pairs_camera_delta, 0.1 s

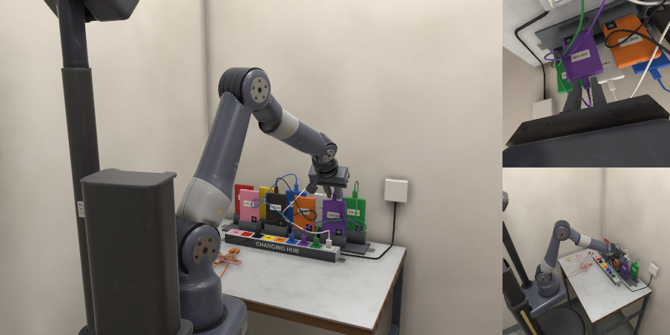R 259 84 1443, 29 61 73, -90 -9 43, 20. Base. Camera 590, -1 -97 -22

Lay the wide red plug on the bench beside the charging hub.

position x=-1 y=+0 z=-1 grip=+3 | base forward=+0 left=+0 turn_left=+0.0
